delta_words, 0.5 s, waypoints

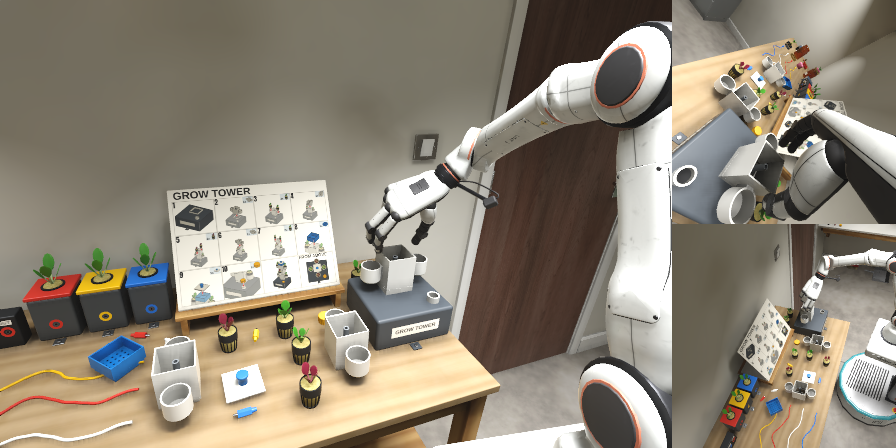R 169 396 821, -12 92 36, -95 0 -31, 88, tips 21 11 177, 34 121 178, 9 121 178, -14 58 94, -30 56 84. Base. Camera 616, 1 39 92, 100 -3 0

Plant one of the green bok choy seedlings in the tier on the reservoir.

R down 2 away 80 tipnear 13 cw 16 tipright 2 open 1t500499500m500500500r500499501l500500500 B500500500
